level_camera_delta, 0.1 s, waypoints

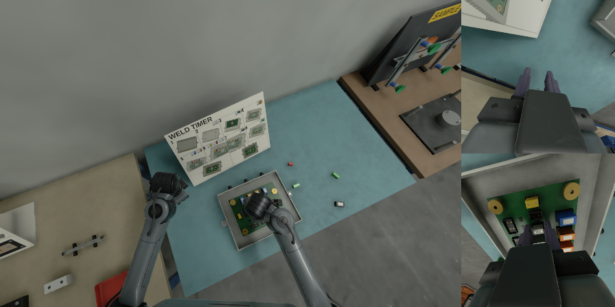R 87 818 57, 0 100 0, -39 0 92, 28. L -203 777 121, 0 100 0, 65 0 -76, 32. Base. Camera 1714, 0 93 36, 100 0 0

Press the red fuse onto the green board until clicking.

R500495500500499500500 L501500500500500500500 B500500500
